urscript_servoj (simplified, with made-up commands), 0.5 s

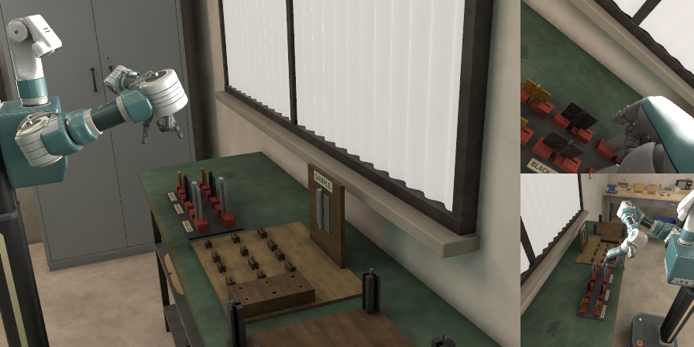R joints 109 17 -86 125 74 -99 106, 400 80 1039, 1 0 -100, 100 0 1, 71, tips 15 -12 123, 15 105 124, 6 43 74, -10 40 66, -21 39 59. Torso joints 632. Base. Camera 187 -1647 1490, 28 90 -33, 95 -31 -6
servoj([1.8948, 0.2898, -1.4942, 2.1788, 1.2920, -1.7360, 1.8525])
rq_move(66)
set_thumb([0.015, -0.012, 0.123])
set_index([0.015, 0.105, 0.124])
set_middle([0.006, 0.043, 0.074])
set_ring([-0.010, 0.040, 0.066])
set_little([-0.021, 0.039, 0.059])
set_torso([0.632])
set_base([0.000, 0.000, 0.0000])

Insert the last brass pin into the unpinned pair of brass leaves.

servoj([1.9979, 0.4171, -1.4668, 2.2768, 1.4215, -1.7193, 1.8338])
set_thumb([0.015, -0.012, 0.124])
set_index([0.015, 0.106, 0.124])
set_middle([0.006, 0.044, 0.073])
set_base([0.000, 0.000, 0.0001])
